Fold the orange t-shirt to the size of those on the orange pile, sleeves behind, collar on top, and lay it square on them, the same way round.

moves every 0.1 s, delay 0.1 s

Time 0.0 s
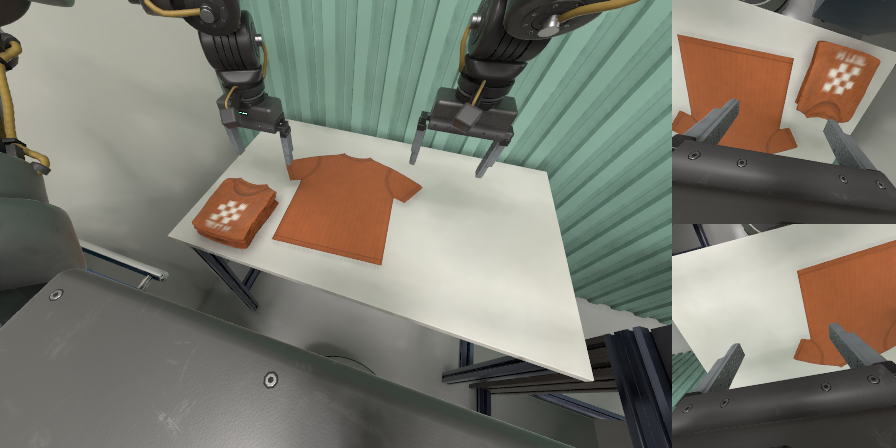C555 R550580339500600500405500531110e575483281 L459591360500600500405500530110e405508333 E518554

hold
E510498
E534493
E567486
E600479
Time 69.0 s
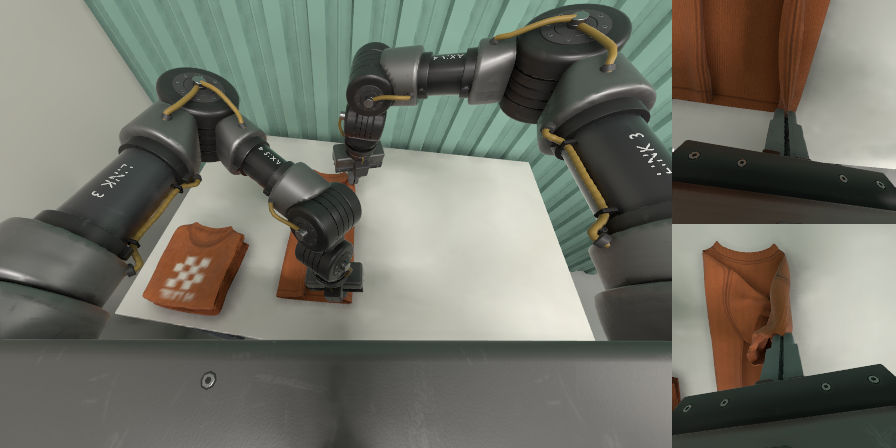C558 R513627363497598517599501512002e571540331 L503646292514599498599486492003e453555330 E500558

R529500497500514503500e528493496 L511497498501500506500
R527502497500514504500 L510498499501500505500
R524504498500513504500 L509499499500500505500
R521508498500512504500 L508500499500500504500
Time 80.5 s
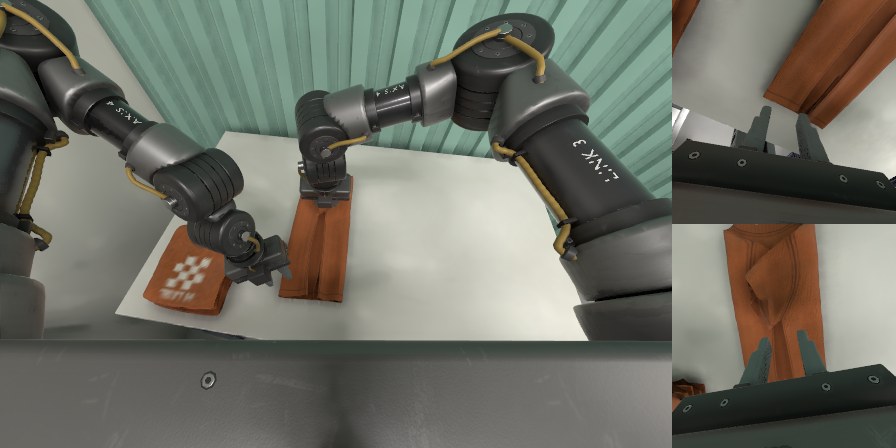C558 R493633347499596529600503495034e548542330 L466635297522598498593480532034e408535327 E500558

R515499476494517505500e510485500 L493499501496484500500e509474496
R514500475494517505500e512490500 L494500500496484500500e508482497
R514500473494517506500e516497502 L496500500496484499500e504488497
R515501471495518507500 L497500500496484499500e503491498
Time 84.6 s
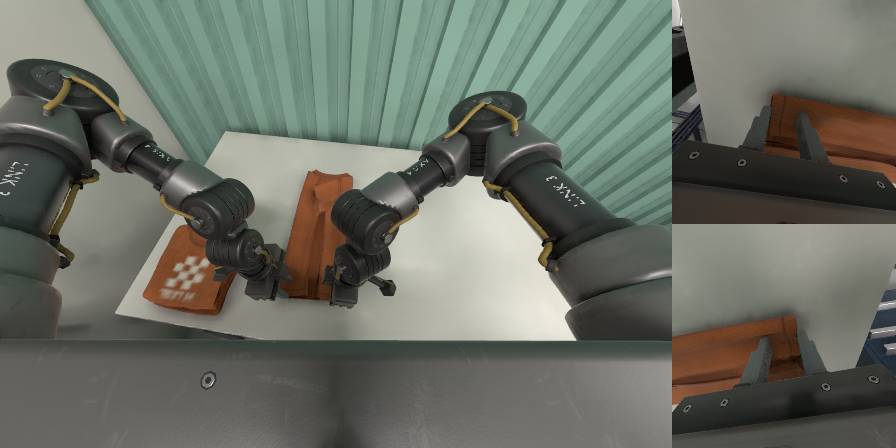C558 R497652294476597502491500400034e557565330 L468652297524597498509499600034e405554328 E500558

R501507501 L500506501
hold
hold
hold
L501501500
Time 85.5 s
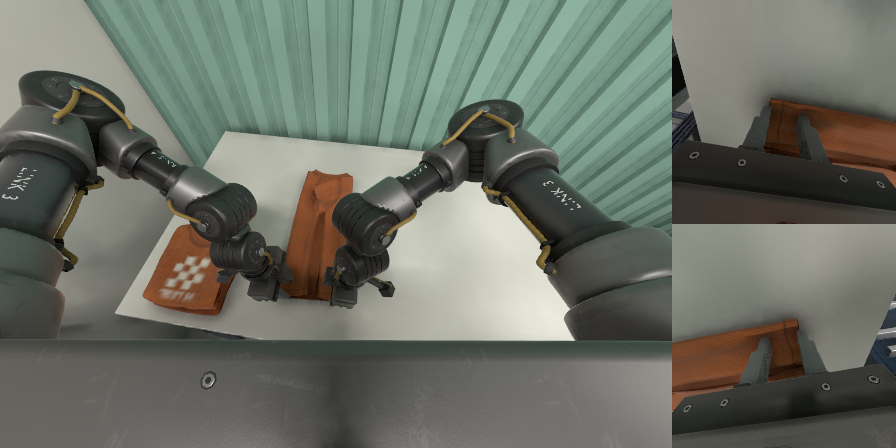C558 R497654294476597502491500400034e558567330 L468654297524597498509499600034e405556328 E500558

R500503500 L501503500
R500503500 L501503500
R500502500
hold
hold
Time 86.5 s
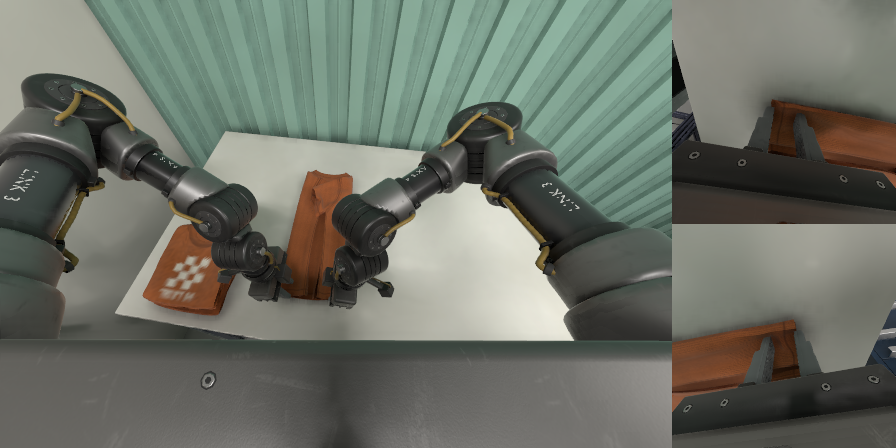C558 R497655295476597502491500400027e558568330 L468655297524597498509500600027e405557328 E500558

R500503501500500500493 L500502501500500500493
hold
R500502500500500500495 L500503501500499500494
L500503500
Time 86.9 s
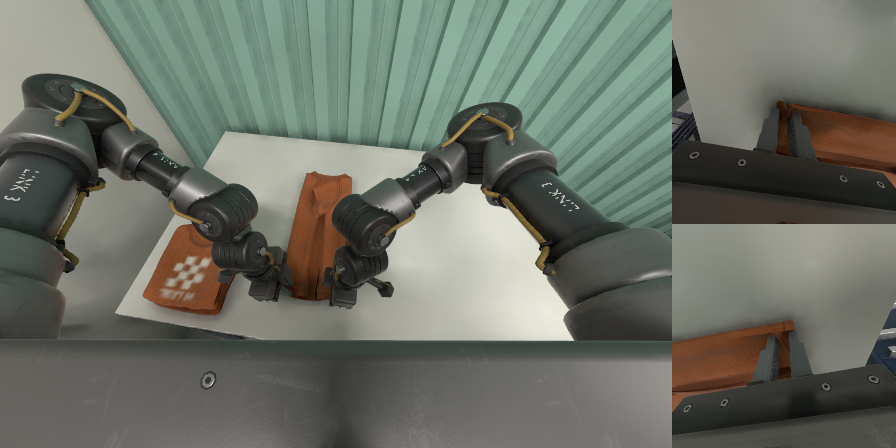C558 R497655295476597502491500400014e558568330 L468655297524597498510500600015e405557328 E500558

R500503500500500500497 L500502500500500500497
hold
R500502501500500500497 L500503500500500500497
hold
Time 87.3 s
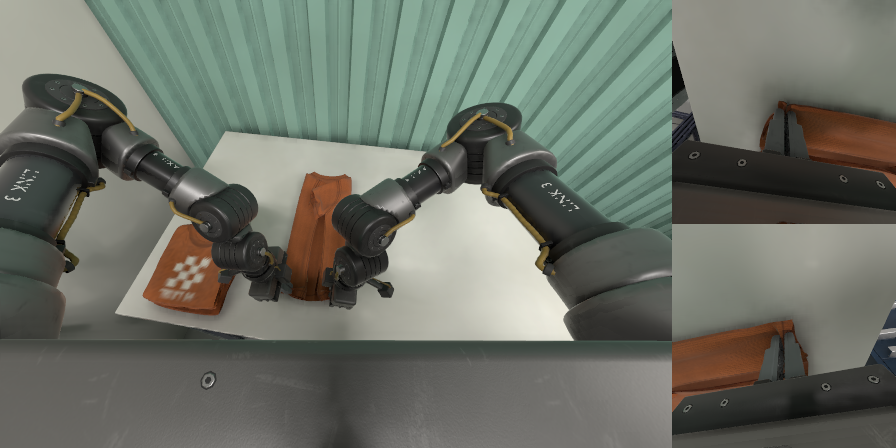C558 R497655294476597503491500400003e558568330 L469655297524597498509500600002e405557328 E500558

hold
L500503500500500500504
R500503501
R500503501500500500504 L500502500
hold
L500503500
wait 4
R501500501499500500500 L499500500
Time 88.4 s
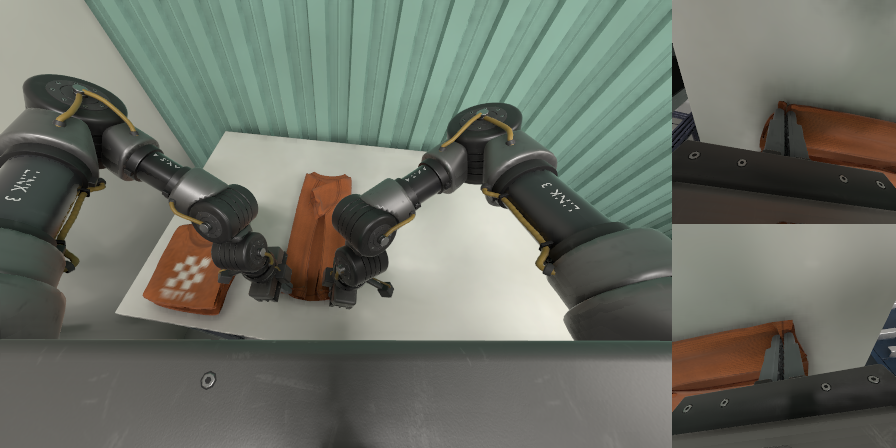C558 R496655295476597503491501400003e558568330 L469655297524597498509500600002e405557328 E500558

R501498501 L499498501499499500500
R501495501 L499495501
R502491500 L499491501
R502487500 L498487500
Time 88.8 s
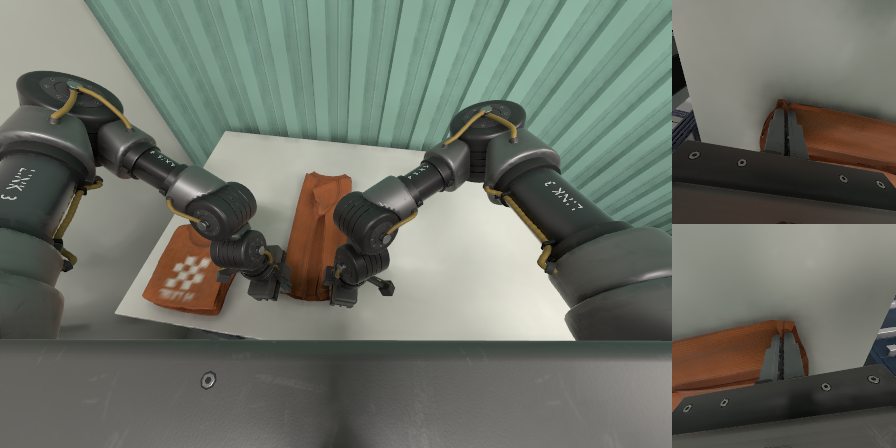C558 R497653295476597502491500400003e559567330 L468653297524597497508501600002e405555327 E500558

R502485500 L497485501
R502482501 L497483502
R502481501 L498481502
R502480501499500500500 L498479502499500500500
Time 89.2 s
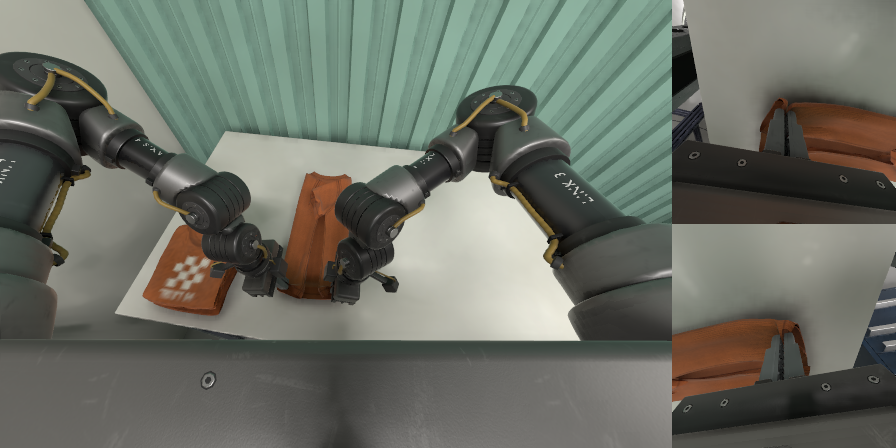C558 R498647295476597502491500400003e559562331 L467647297524597498508500600002e404551327 E500558

R502480501498500500500 L499479502
R502479501497500500500 L498480502497500500500
R502479502496500500500 L499480502496500501500
R501480502496500500500 L499480502495500501500
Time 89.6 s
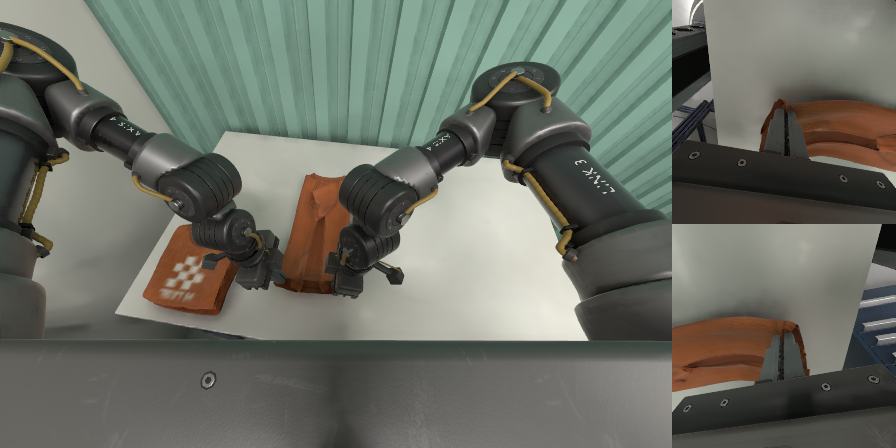C558 R499638296476597499491496400003e562553332 L467638298524597494508504600002e401540326 E500558

R501480502495500500500 L500480501496500501500e498476496
R501481501495500500500 L500481501496500500500e494477495
R500481501496500500500 L500481501496501500500e496480494
R500483500497500501500 L500483501496500500500
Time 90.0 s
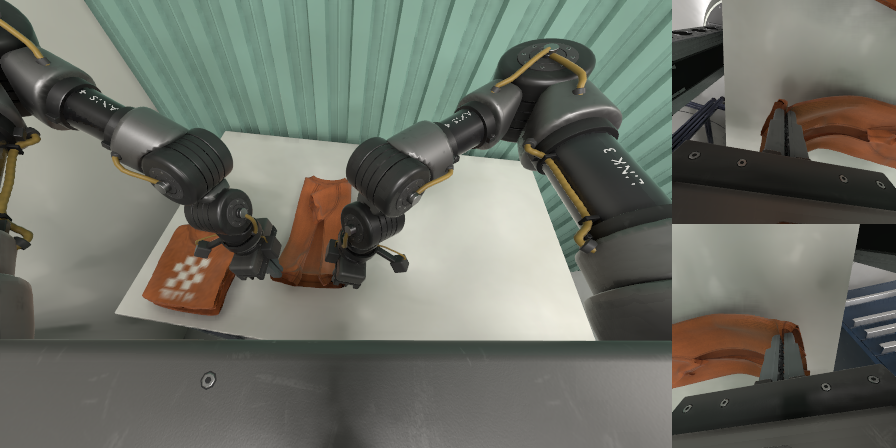C558 R499631296476597493491491401003e565548332 L466631299523597490508509599002e401533325 E500558

R500485500497500500500 L500485501497500500500
R500488501497500500500 L500487501497500500500
R500490501497500500500 L500490500
R500493500 L500493500498500500500
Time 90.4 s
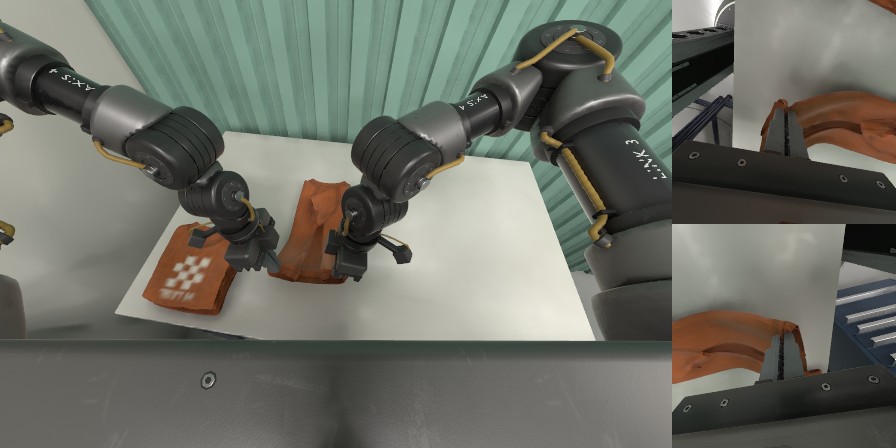C558 R499625297475596490491487401003e568543331 L466625299523596485509513599002e399527323 E500558

R500494500 L500495500
hold
L500499500
hold
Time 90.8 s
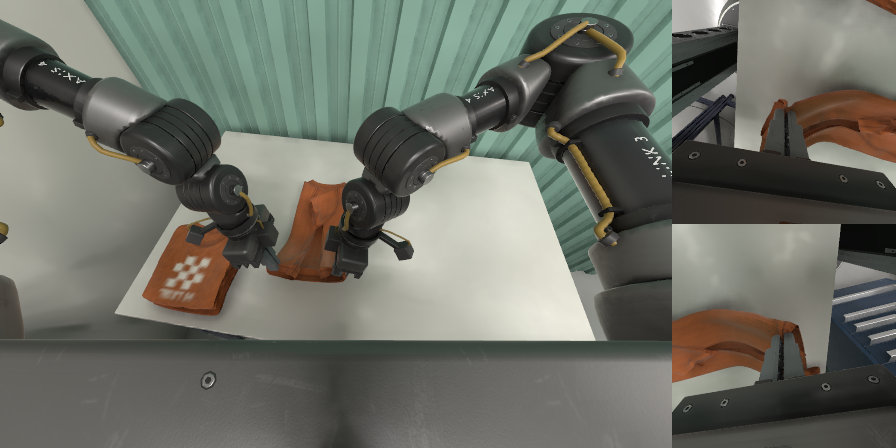C558 R499623297475596489491486401003e569542331 L466623299523596484509514599002e398526322 E500558

hold
B497500500
B489500500
B478500500
B466500500
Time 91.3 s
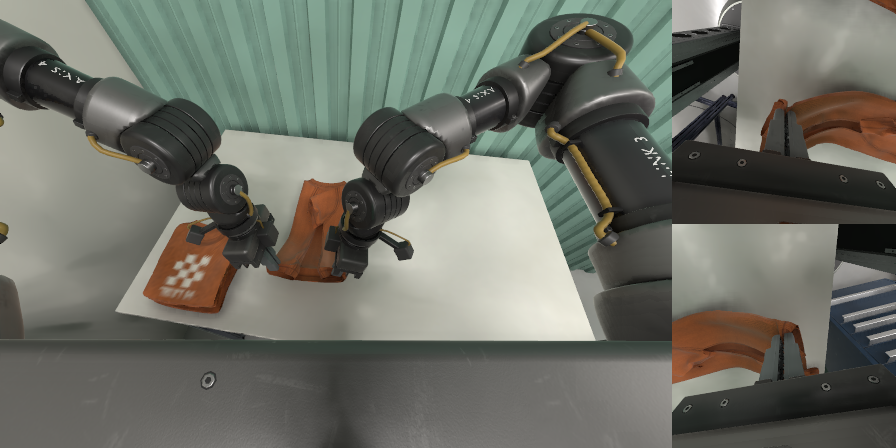C559 R499623296475596488491485401003e569542330 L466623299523596484509515599002e398525320 E500558

B456500501
B446500501
L500499498 B440500501
B435500500
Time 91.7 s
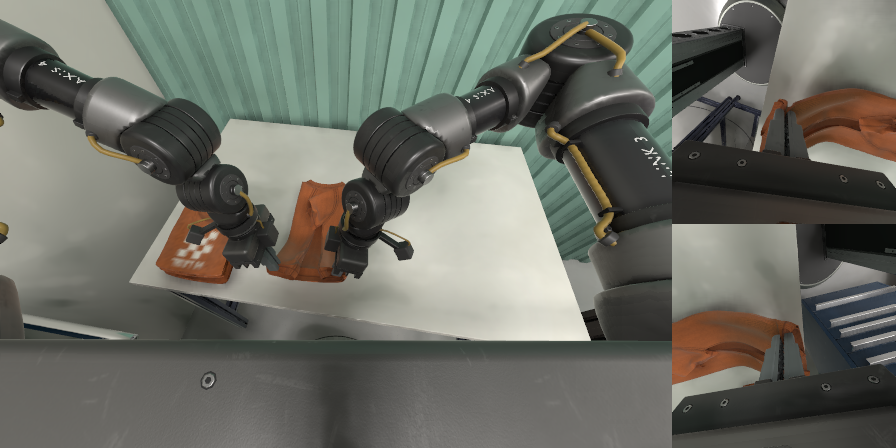C558 R499623296475596488491486401003e569542334 L466623299523596484509514599002e398526325 E500558

B433500500
B432500500
B436500501
B440500501
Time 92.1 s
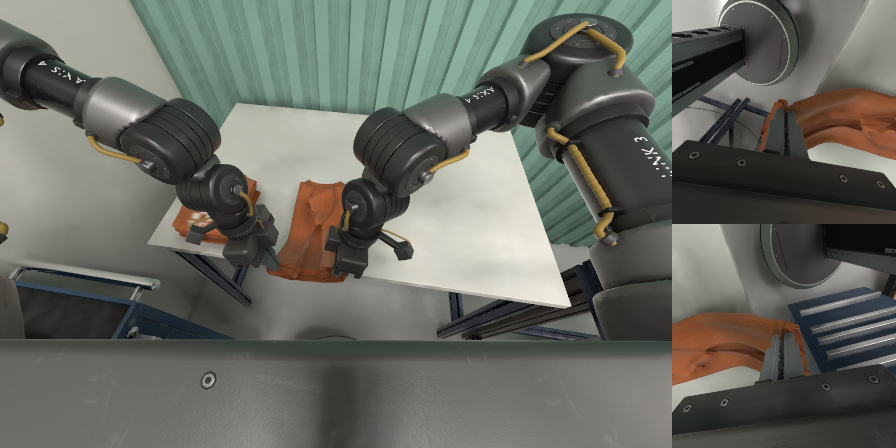C558 R499623297475596489491486401003e569542332 L466623300523596484509514599002e398526322 E500558

R500500501499500500500 B446500501
B455500500
B465500500
B476500500
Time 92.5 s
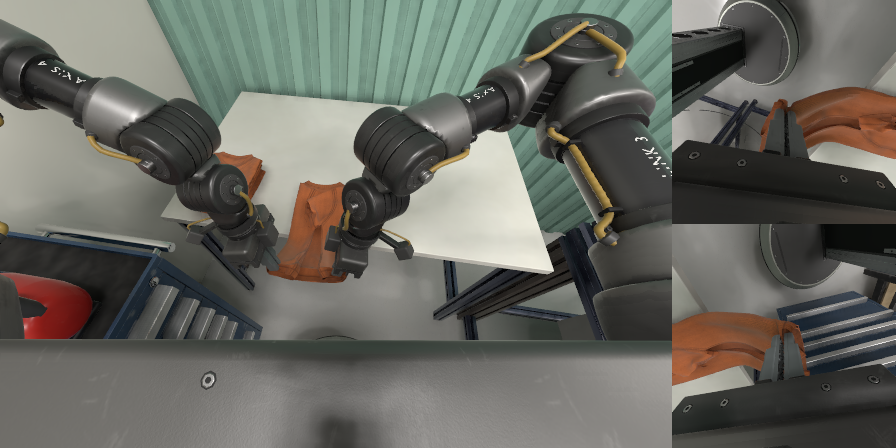C558 R499623297475596489491486401003e569542332 L466623300523596485509514599002e398526323 E500558

B489500500
hold
hold
B500500500
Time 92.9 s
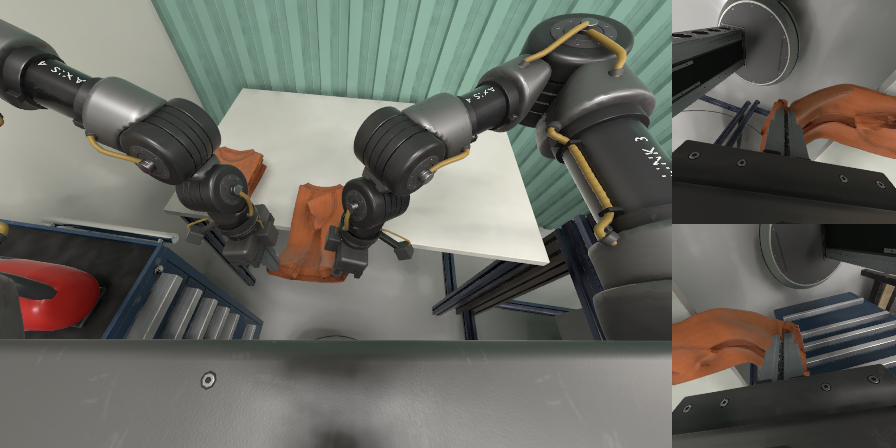C558 R499623296475596488491485401003e569542331 L466623299523596484509514599002e398525321 E500558

hold
hold
hold
hold
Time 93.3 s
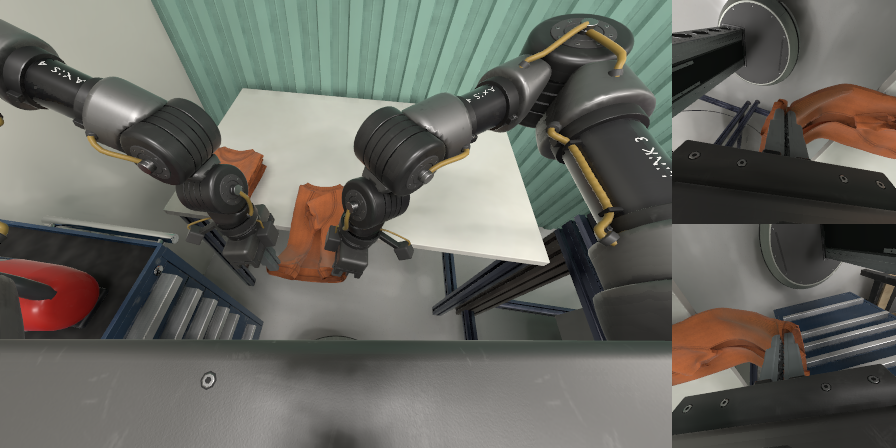C558 R499623297475596488491486401003e569542332 L466623300523596484509514599002e398526322 E500558

R500498504 L500498503
R500495505 L500495505
R501493507499500500500 L501493507
R502492510 L501491509499500500500
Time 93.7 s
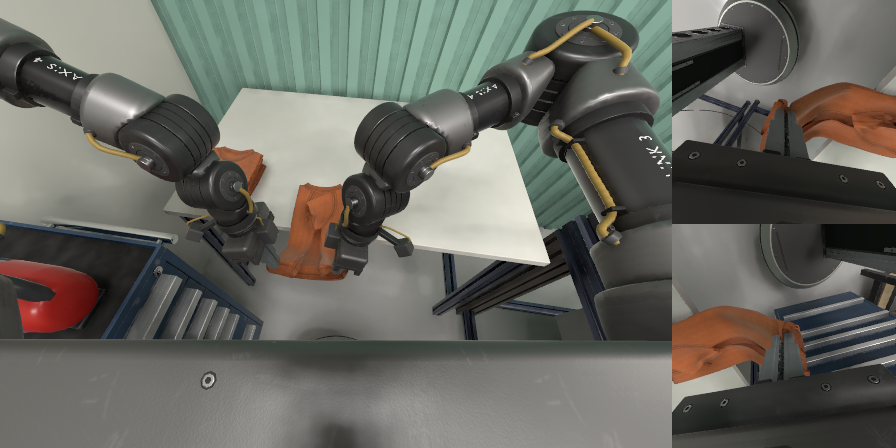C558 R499621298475596488491485401003e570541331 L467622301523596484508514599002e397524321 E500558

R502490514499500500500 L501490512
R501489516499500500500 L501489515498500500500
R501488519498500500500 L502488517
R501488521 L502488520498500500500
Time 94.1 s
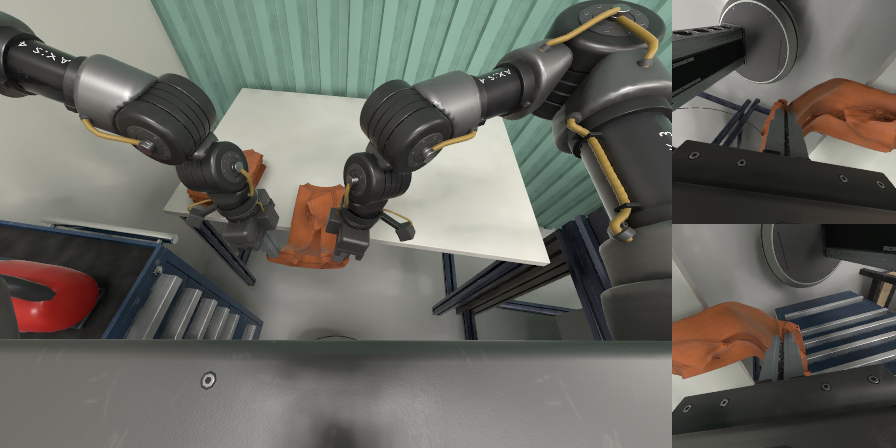C558 R499617304475596486491483402003e574538330 L467617307523596482509516598002e396521319 E500558

R502489524498500500500 L502489523
R503491527 L502491526498499501500
R503493529498500500500 L502493528498499501500e506495501
R502494529 L502494529498500500500e508495501
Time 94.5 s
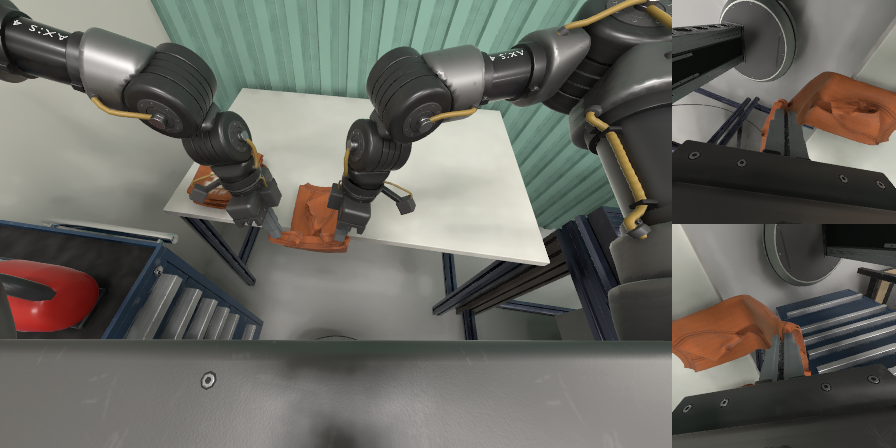C558 R500614313475595484491481402003e577536330 L468614315523595480508519598002e396520319 E500558

R502495529498500501500 L502495530498500500500
R503496529498500501500 L502496530
R503498530498500500500 L502498530498499500500
R502500530498499500500 L503500529498500500500
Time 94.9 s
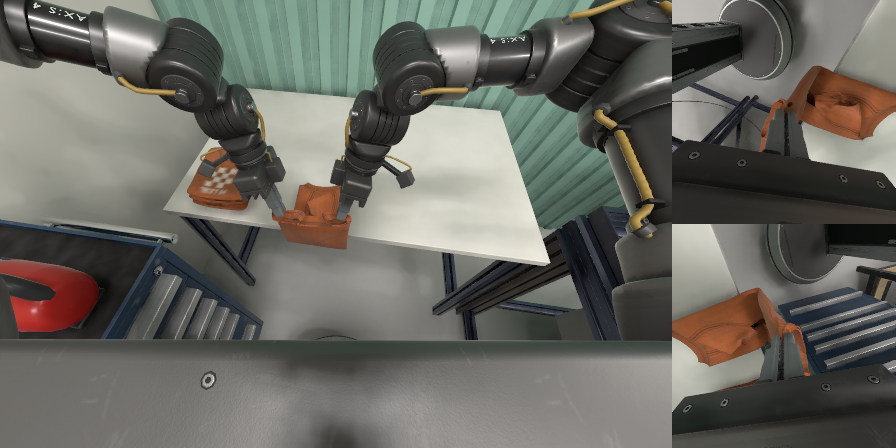C558 R501612325474595481492478403003e579535329 L469612327523595478508521597002e399518320 E500558

R501502529498499500500e494498501 L502503529498500501500
R502505529498500500500e492498501 L502505529498500501500
R503508528 L503508528
R503510528499500500500 L503510528498499500500
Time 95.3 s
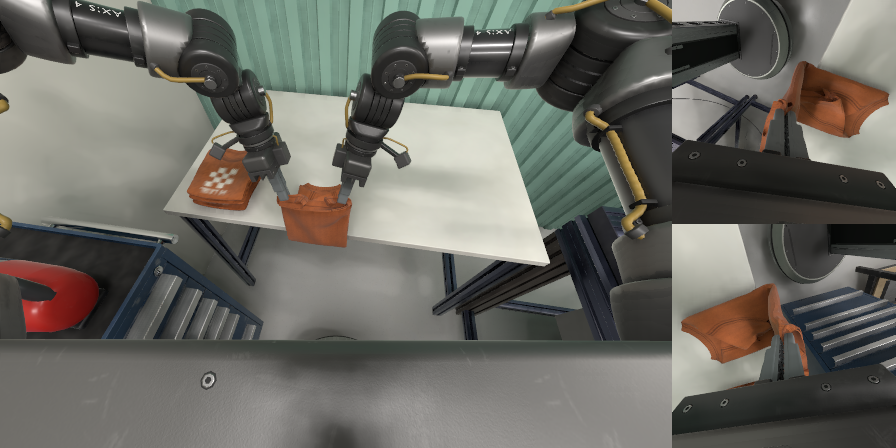C558 R502614338474594478492475403003e576535330 L470614340522594474508525597002e407521324 E500558

R502511527498500500500 L502511527
R501511525498500500500 L502511525498500500500
R502513523498500500500 L501513523
R502514522 L502514523498500500500
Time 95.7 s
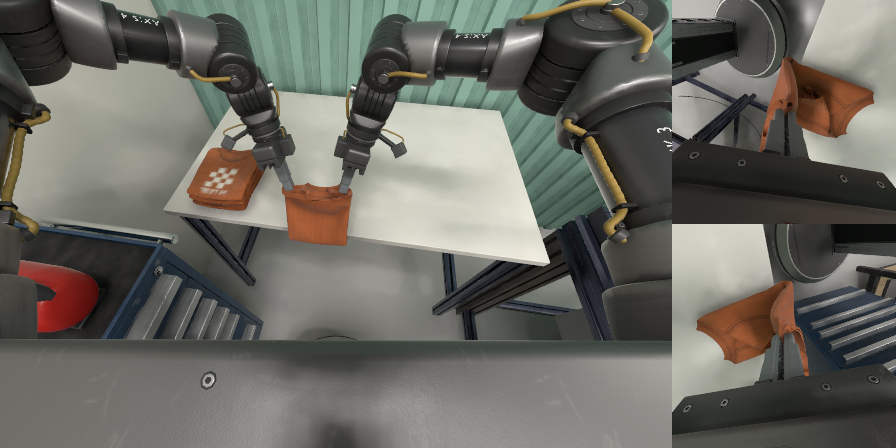C558 R503618347474593475493473404003e572537330 L470618349523593472507527596002e412524326 E500558

R502516522498500500500 L502516522
R502517521498500500500 L502517520498499501500
R501518519498500500500 L501519518
R500519516498500500500 L501519517498500500500
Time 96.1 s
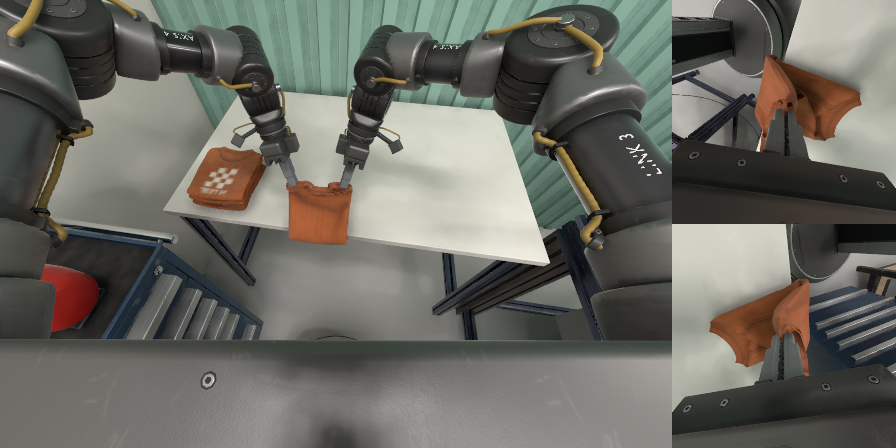C558 R504625357474592472493469405003e562542331 L471625359522592469506530595002e423532330 E500558

R501520515498500500500 L501520516498500500500
R501521514498500500500 L501520515498500500500
R501522513498500500500 L501521513498500501500
R501521512498499500500 L501521511
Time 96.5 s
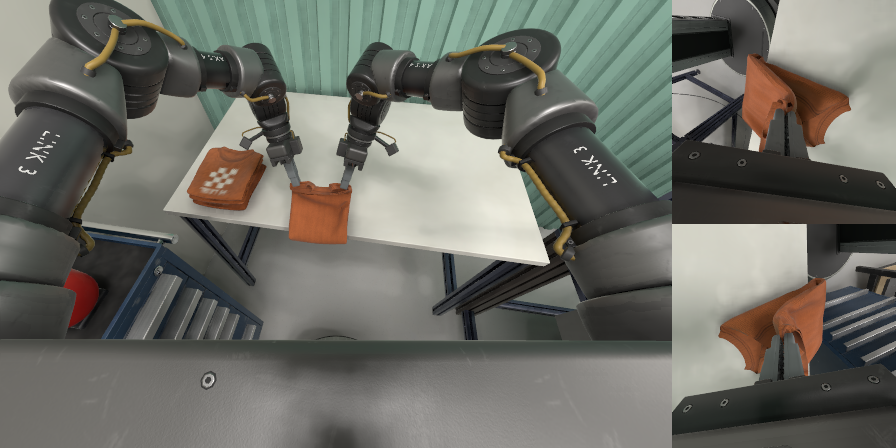C558 R504632362474592469493467406003e555546331 L471632364522591466507533594002e430538331 E500558

R501519510 L501520509499499500500
R500517508 L500517508
R500516505 L500515506
R500513504 L500513504
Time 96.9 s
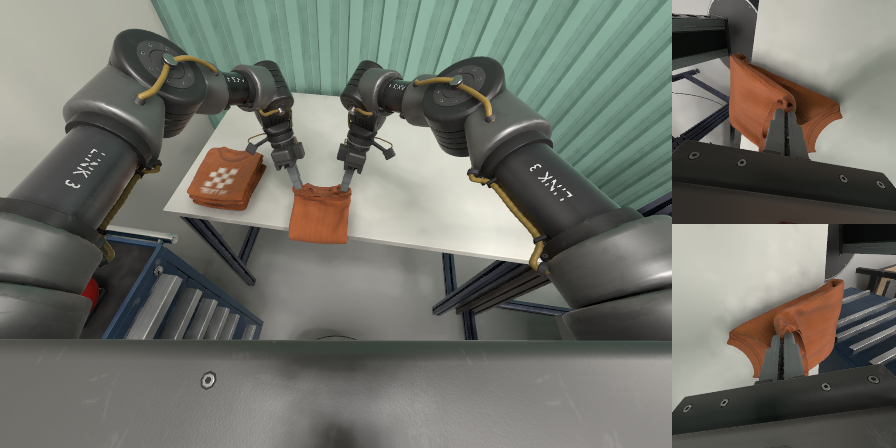C558 R504641366474591468494465406003e544555329 L472641368523591465506534594002e439548332 E500558

R501511504 L501512503
R500509503 L501510503
R500508502 L500508502
R500507501 L499506501
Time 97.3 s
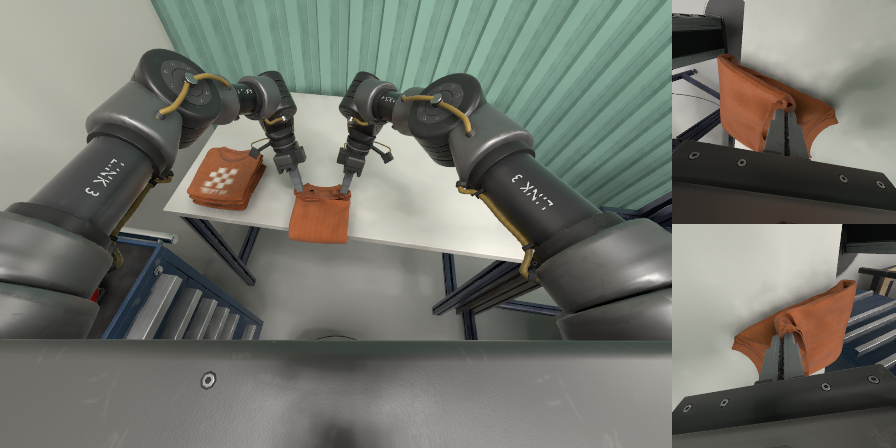C558 R504645367474591468494465406003e541559328 L472645369522591465506534594002e441553332 E500558

R500505500 L500505500
R500503500 L500503500
R500502500
hold
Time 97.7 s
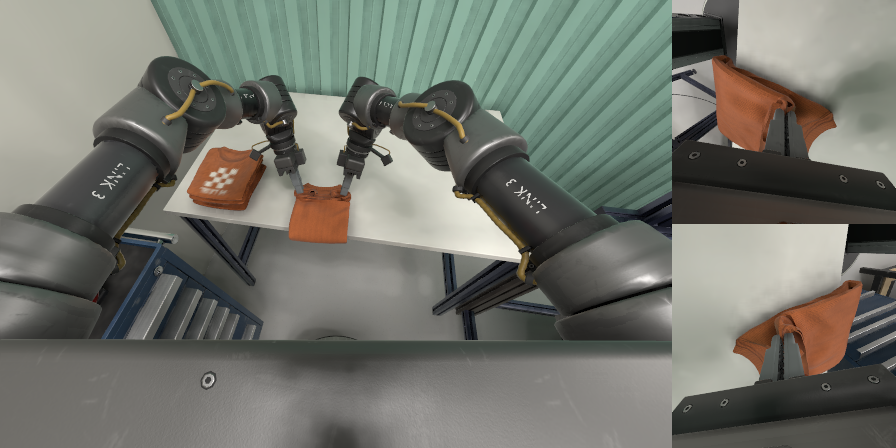C558 R504646368474591468494465406003e540560328 L472646369522591465506534594002e441554332 E500558

L500500500
hold
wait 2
R500500500500500501515 L500500500500500500516
hold
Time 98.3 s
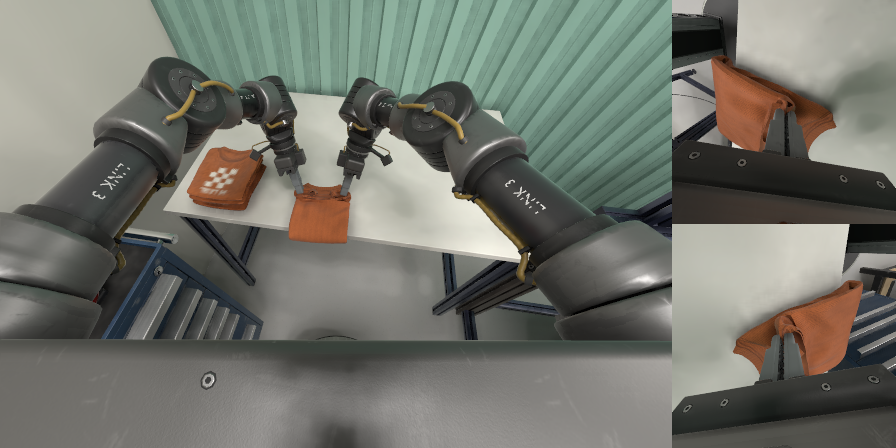C558 R504646368474591468494465406003e540560328 L472646370523591465506534594002e442554332 E500558

R500499500 L500499500
R500499500501499500500
R500498500502500500500 L500498501501500501500
R500497501502500500500 L501498502502500501500
